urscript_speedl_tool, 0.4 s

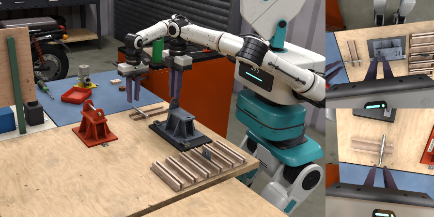R -104 674 1511, 0 100 0, -82 0 -57, 26. L 70 574 1339, 0 100 0, 60 0 -80, 18. Camera 1583, 2 43 90, 100 -4 0

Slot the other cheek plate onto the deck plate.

speedl(in_tool([0.000, 0.000, 0.000, 0.00, 0.00, 0.00]), a=5) # right
rq_move(204) # right
speedl(in_tool([-0.010, 0.048, -0.031, 0.00, 0.00, -0.67]), a=5) # left
rq_move(219) # left
